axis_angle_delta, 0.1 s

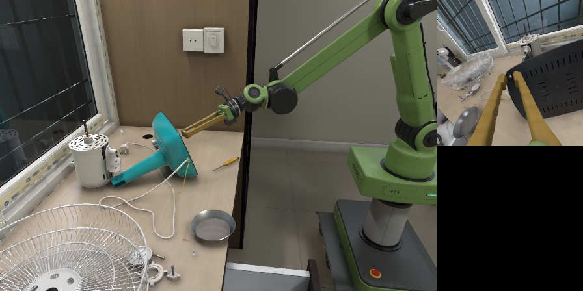R 365 -866 182, 54 -78 -31, -84 -50 -19, 16. Camera 1252 -644 606, -88 -12 -46, -13 99 0

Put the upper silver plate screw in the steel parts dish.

position: 0.0 -0.1 0.0; rotation: 0.55 -0.78 -0.31 18.6
